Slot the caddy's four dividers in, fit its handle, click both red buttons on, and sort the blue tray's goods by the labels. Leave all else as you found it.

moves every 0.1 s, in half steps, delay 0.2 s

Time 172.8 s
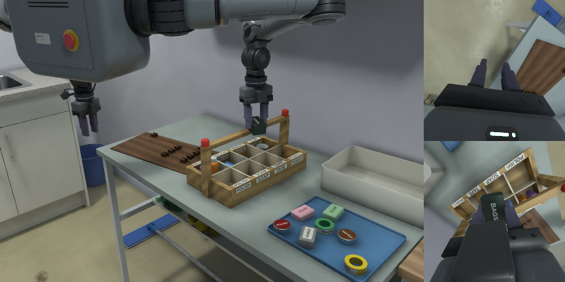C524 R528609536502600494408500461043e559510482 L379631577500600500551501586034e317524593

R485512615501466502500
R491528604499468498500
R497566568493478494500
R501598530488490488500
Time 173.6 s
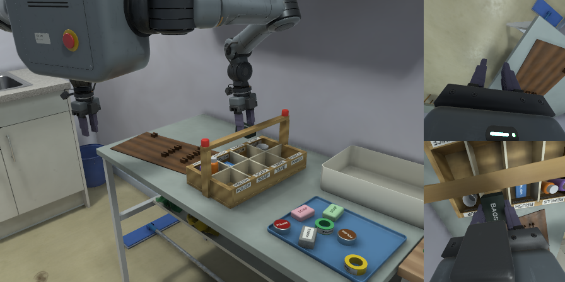C524 R525634564512598485425499434043e540524519 L379631577500600500551501586034e317524593

R503524496
hold
hold
hold
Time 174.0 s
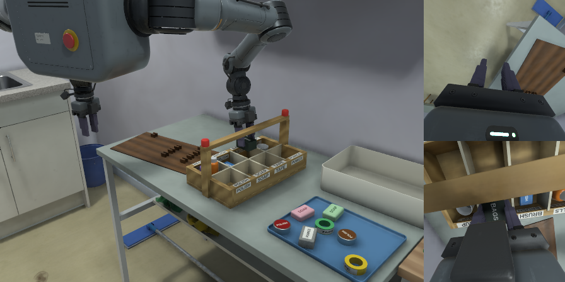C524 R526641564513598484425500434043e538528521 L379631577500600500551500586034e317524593

hold
hold
hold
R503512496
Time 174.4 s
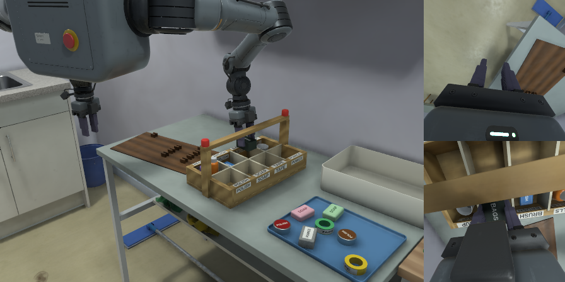C524 R526641564513598485425500434043e538528521 L379631577500600500551500586034e317524593

R504526494
R502544495
R499554498
R500556500
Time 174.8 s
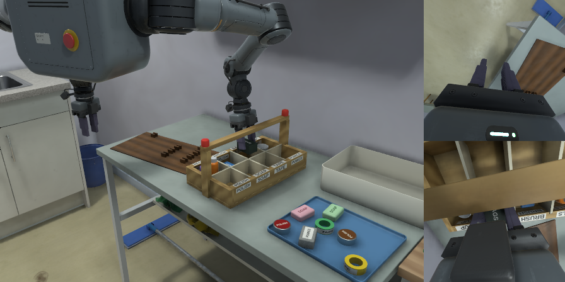C524 R526646563513598484424500434043e537532521 L379631577500600500551500586034e317524593

R500552500
R502538499
R500520500499500498508
hold
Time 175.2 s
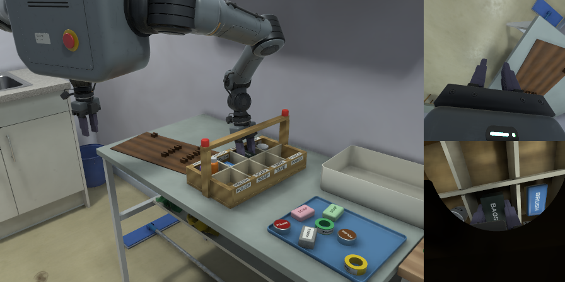C524 R526657563513598484425500434043e533539522 L379631577500600500551501586034e317524593

hold
hold
hold
hold
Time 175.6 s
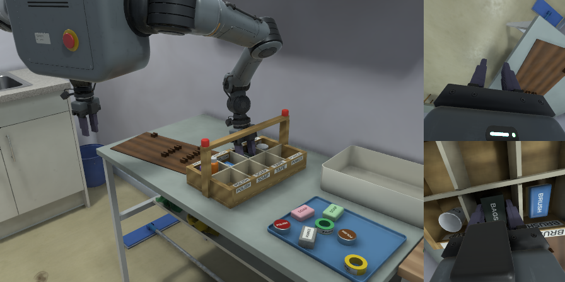C524 R526658563514598484424500434051e532539523 L379631577500600500551500586034e317524593

hold
hold
R500484500
R500464500
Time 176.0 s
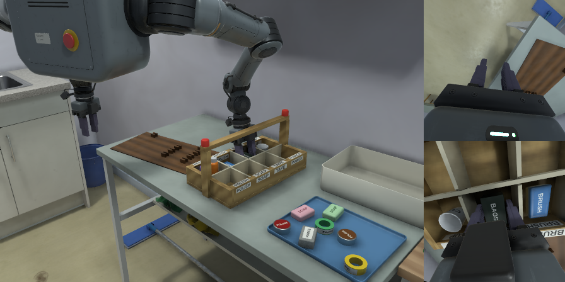C524 R526658563514598484424500434051e532539523 L379631577500600500551500586034e317524593

R503440501
R499422503501500502500
R494408507504500503500
R490400511507500506500
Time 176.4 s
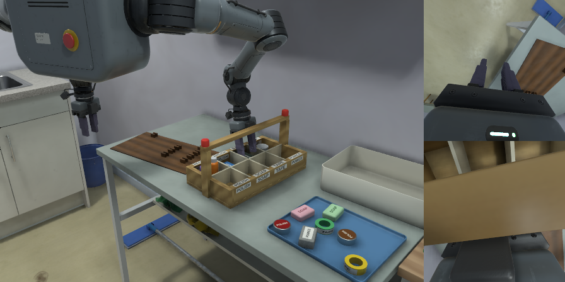C524 R526646563514598484424500435051e537531521 L379631577500600500551500586034e317524593

R491394509511500510500
R497392499512504512500
R511404473511516510500
R523424445509530509500
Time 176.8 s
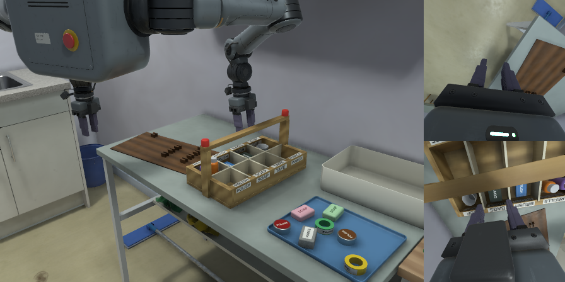C524 R525623564508599492424501435051e547518512 L379631577500600500551500586034e317524593

R533458416503544505500
R542490401498552501500
R544514396496556500500
R546528396494558501500
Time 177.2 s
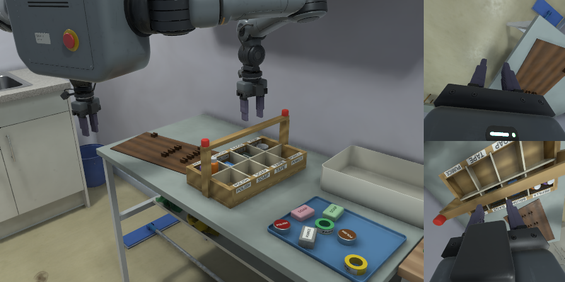C524 R532612548502600495408500461051e557514490 L379631577500600500551500586034e317524593

R547540403494556501500e515512418
R547550407494556501500
R546554410493556503500
R547556412493554503500
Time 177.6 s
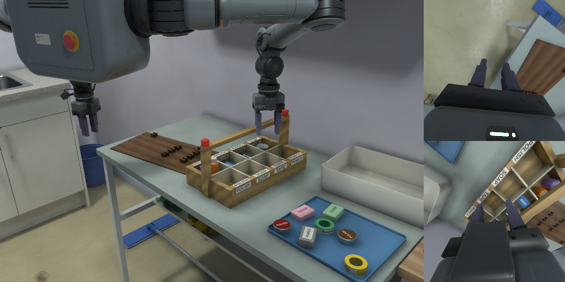C524 R542620527498600490400499504051e560517471 L379631577500600500551501586034e317524593

R547558412494554501500
R547558412494554501500
R545556413495554503500
R546554414495554503500
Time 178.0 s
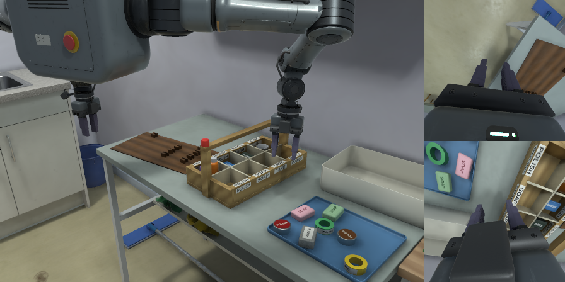C524 R552633507492599487410498544051e560521456 L379631577500600500551500586034e317524593

R545552417495552503500
R540548426494548501500
R529536444496536500500
R520522466498522501500
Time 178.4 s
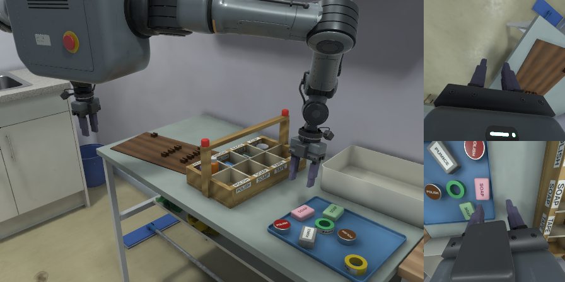C524 R562644489485598488435499576051e558524447 L379631577500600500551501586034e317524593

R510510484498510501500
hold
hold
R498500501
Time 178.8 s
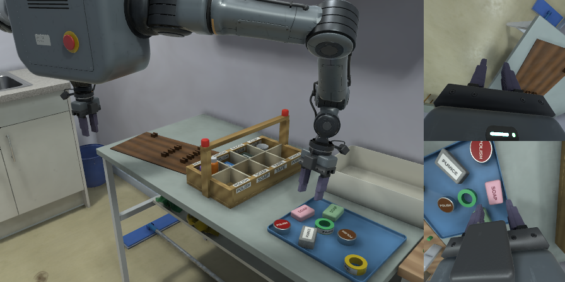C524 R565647484483598488443500582051e558525446 L379631577500600500551500586034e317524593

hold
hold
hold
R489514494
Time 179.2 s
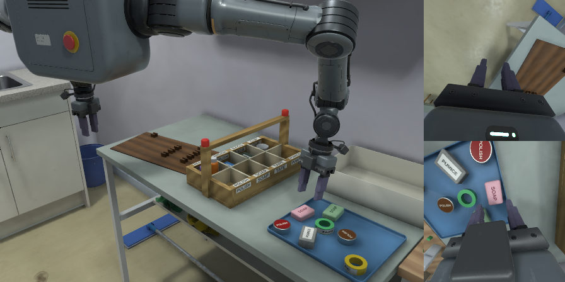C524 R564647484483598488443500582051e558525446 L379631577500600500551500586034e317524593

R479530488e499504503
R474546483e501510511
R481554487e500518520
R488544493502500499500
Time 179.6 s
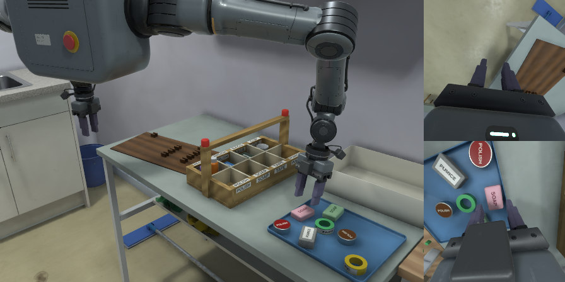C524 R561653482483598488443500582051e558527447 L379631577500600500551501586034e317524593

R496526500
R500512500
hold
hold
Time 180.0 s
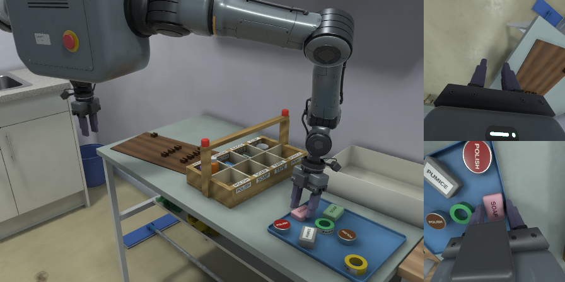C524 R559660481483598488443500582051e558530450 L379631577500600500551501586034e317524593

R500500500500500500485
hold
hold
hold
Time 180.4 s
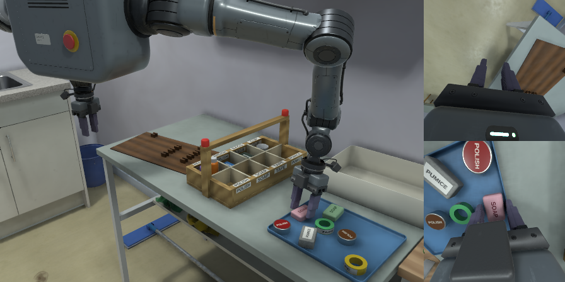C524 R559660481483598489443500582051e558530450 L379631577500600500551500586034e317524593

hold
hold
R500500500500500500493
hold
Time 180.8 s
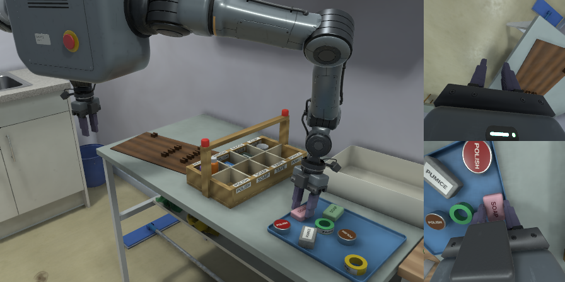C524 R559660481483598489443500582041e558530450 L379631577500600500551500586034e317524593

hold
R502484499
R502466499
R502440499
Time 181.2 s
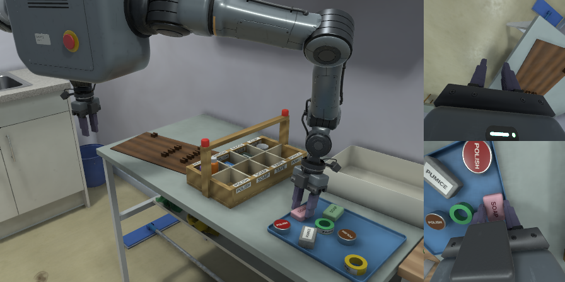C524 R559659481483598489443500582041e558529449 L379631577500600500551500586034e317524593

R499418503498502501500
R492406511498512501500
R482410524501524502500
R468442544501544502500
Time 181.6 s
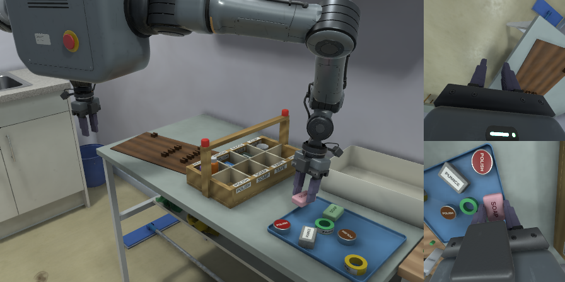C524 R559642482483598489446500584041e556522440 L379631577500600500551500586034e317524593

R456476561498560501500
R451494569498566501500
R453498569501568502500
R454500566503568501500
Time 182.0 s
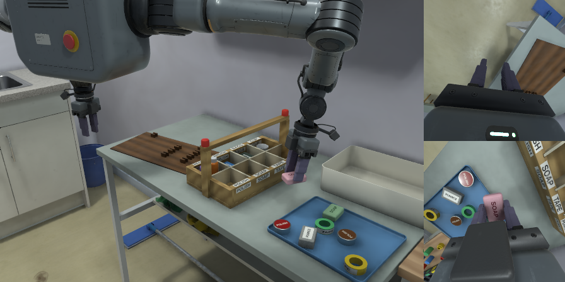C524 R550635494480598496483500599041e556521439 L379631577500600500551500586034e317524593

R454500566500568500500e507504525
R453500569500568500500e508504532
R455498570500568500500
R454500568501568502500
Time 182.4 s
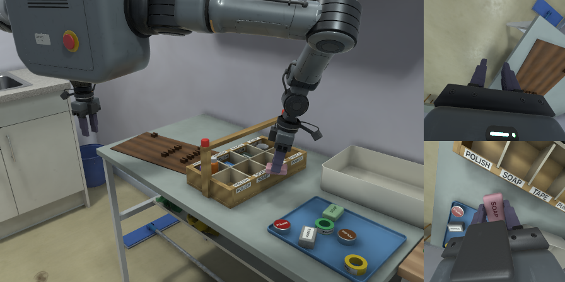C524 R540635509481598507534500594041e558522444 L379631577500600500551500586034e317524593

R454502568501566502500
R452508571500548500500
R454516566500526500500
R469524543502512499500e501518555
